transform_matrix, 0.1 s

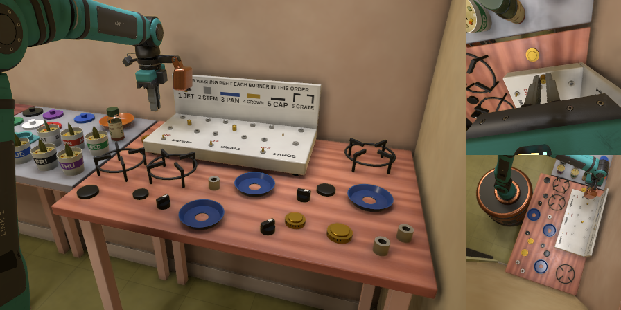R 720 310 115, 0 0 -100, 90 43 0, 12. Camera 45 -569 522, 67 56 -48, 63 -77 -2
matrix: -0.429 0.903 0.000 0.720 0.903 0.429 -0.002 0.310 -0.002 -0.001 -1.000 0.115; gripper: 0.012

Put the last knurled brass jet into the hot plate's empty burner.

matrix: -0.453 0.892 -0.001 0.690 0.892 0.453 -0.003 0.283 -0.003 -0.002 -1.000 0.171; gripper: 0.000
